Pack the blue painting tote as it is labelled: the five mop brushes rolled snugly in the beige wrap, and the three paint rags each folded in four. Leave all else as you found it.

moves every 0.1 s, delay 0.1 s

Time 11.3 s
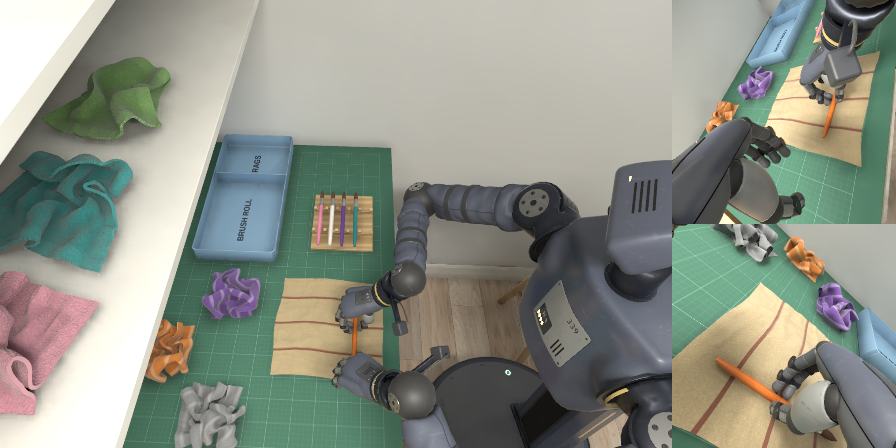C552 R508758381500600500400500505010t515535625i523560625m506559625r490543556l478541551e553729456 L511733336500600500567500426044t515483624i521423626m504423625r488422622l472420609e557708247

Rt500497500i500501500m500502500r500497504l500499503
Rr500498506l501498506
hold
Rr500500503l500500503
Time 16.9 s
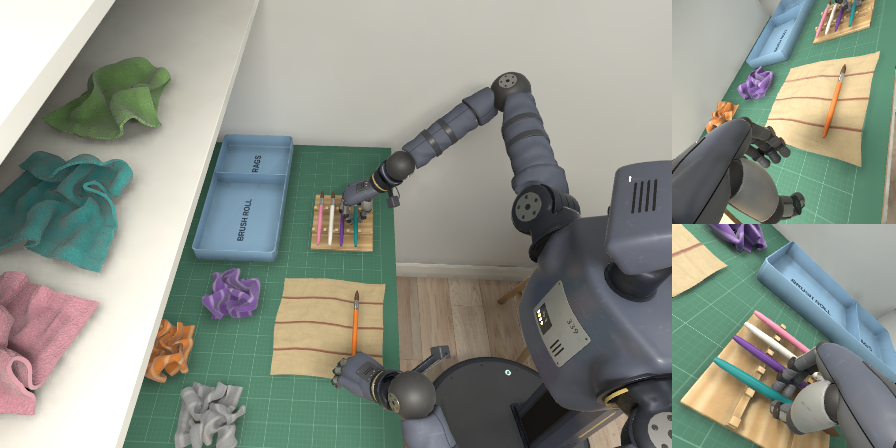C552 R511755463500600500400500505007t515536624i523559625m507559625r490541559l479540553e601670490 L511733336500600500567500426044t515483624i521423626m504423625r488422622l472420609e556708247

R500478496
R500479491r500501499l500501499
R498485476
R497493460
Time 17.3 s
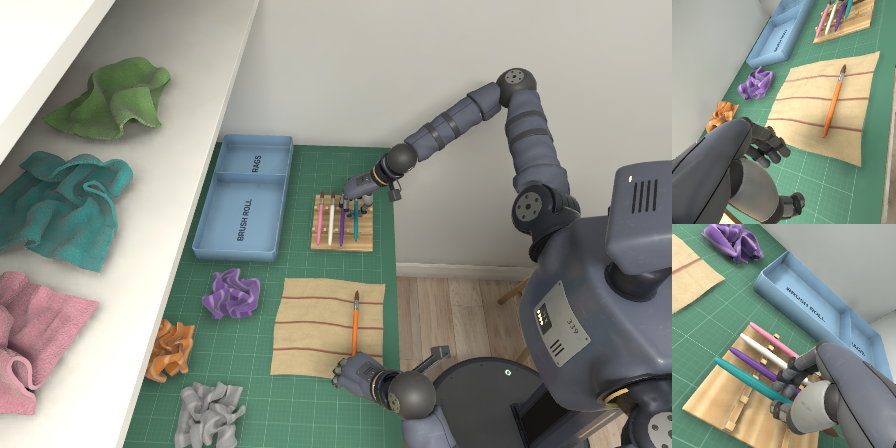C552 R511747461500600500400500505007t515536624i523559625m507559625r490541557l478541552e603667489 L511733336500600500567500426044t515483624i521423626m504423625r488422622l472420609e556708247

R497498451r499501499
R497499450
R497500450
R497500451
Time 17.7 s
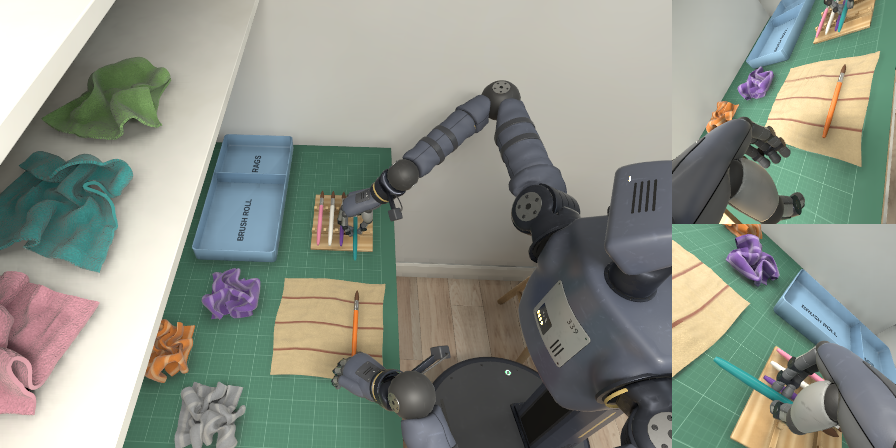C552 R509745442500600500400500505007t515536624i523559625m507559625r490542556l478542551e595679491 L511733336500600500567500426044t515483624i521423626m504423625r488422622l472420609e556708247

R497500451
R497500450
R496500450500501500500e454551472
R497500450e454542467
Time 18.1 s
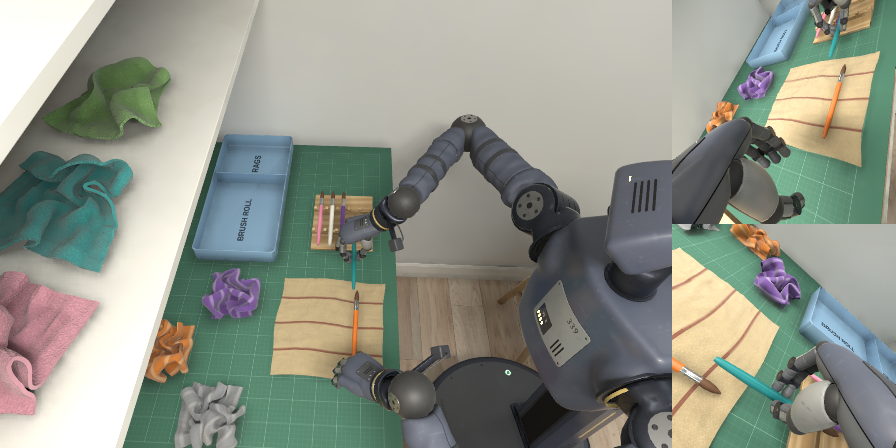C552 R508745420500600499400500505007t515536624i523559625m507559625r490542556l478542551e579703486 L511733336500600500567500426044t515483624i521423626m504423625r488422622l472420609e556708247

R497500450
R497500451
R497500451
R498501452
